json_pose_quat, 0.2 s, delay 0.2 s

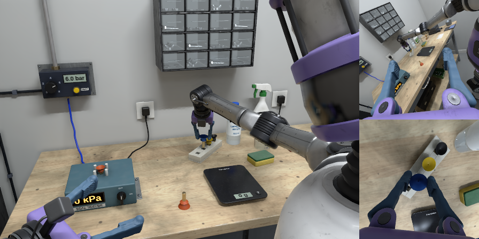R 604 -654 93, 10 -30 -95, -93 -38 2, 34. L 385 87 306, -8 -99 -7, -96 10 -28, 100. Camera 74 360 608, 50 -78 -36, -84 -54 -2
{"right": {"position": [0.604, -0.654, 0.093], "rotation": [0.098, 0.820, -0.550, 0.124], "gripper": 0.034}, "left": {"position": [0.385, 0.087, 0.306], "rotation": [0.432, 0.415, -0.602, 0.528], "gripper": 0.100}}

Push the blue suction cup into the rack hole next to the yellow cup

{"right": {"position": [0.603, -0.654, 0.089], "rotation": [0.095, 0.820, -0.551, 0.126], "gripper": 0.025}}
